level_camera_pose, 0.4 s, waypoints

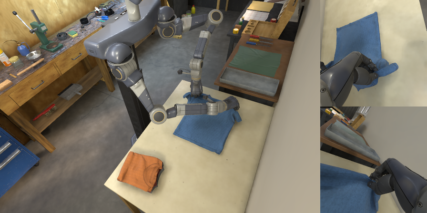R 361 964 812, 38 89 24, 75 -45 48, 0, tips 17 35 124, 22 51 126, 4 48 126, -13 47 122, -27 49 110. L 133 963 948, 2 92 40, 4 -40 91, 0, tips 15 -43 124, 22 -56 125, 3 -53 126, -13 -48 122, -27 -49 110. Base. Camera 1859, -8 75 66, 99 10 0
R590741453538589524575455548000t500500500i500500500m500500500r500500500l500500500 L533741487502592540504460591000t500500500i500500500m500500500r500500500l500500500 B500500500

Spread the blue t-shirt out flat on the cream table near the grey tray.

R591743455540589524575453548000t503539479i496475487m501487492 L535743490502591542504458591000t506463478i497521490m502513493
